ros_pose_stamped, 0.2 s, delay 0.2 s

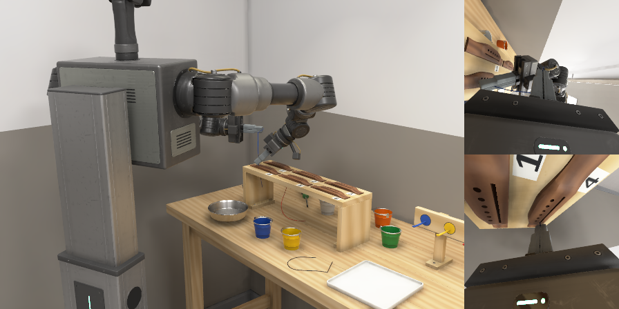R 603 -131 195, -10 70 -70, -99 -13 0, 0. L 654 -112 304, 14 -99 -1, 0 -1 100, 0. Base. Camera -1047 -924 726, 85 46 -27, 48 -88 -2
right_pose: {position: {x: 0.6031, y: -0.1308, z: 0.1949}, orientation: {x: -0.694, y: 0.607, z: 0.292, w: 0.252}}
right_gripper: {position: 0.0000}
left_pose: {position: {x: 0.6542, y: -0.1121, z: 0.3040}, orientation: {x: 0.708, y: 0.050, z: 0.050, w: 0.703}}
left_gripper: {position: 0.0003}
base: {forward: 0.0000, left: 0.0000, turn_left: 0.000}

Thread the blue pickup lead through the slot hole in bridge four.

right_pose: {position: {x: 0.6029, y: -0.1309, z: 0.1949}, orientation: {x: -0.695, y: 0.607, z: 0.291, w: 0.252}}
right_gripper: {position: 0.0400}
left_pose: {position: {x: 0.6541, y: -0.1124, z: 0.3045}, orientation: {x: 0.708, y: 0.050, z: 0.050, w: 0.703}}
left_gripper: {position: 0.0000}
base: {forward: -0.0002, left: 0.0000, turn_left: 0.000}
